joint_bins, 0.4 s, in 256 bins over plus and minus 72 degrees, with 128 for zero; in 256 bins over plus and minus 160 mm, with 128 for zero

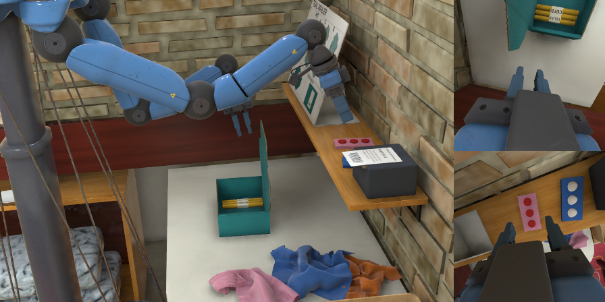R joints -7 53 69 -5 -100 11, 763 -152 394, 39 -5 -92, -11 -99 0, 60. L joints 8 10 109 12 -108 -94, 516 231 202, 20 -17 -96, -98 0 -21, 24. Torso joints 745. Base. Camera 445 -1567 946, 0 91 -41, 100 -3 -6

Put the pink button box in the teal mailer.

129 127 113 130 140 127 162 128 128 128 128 128 128 66 128 128 128 128
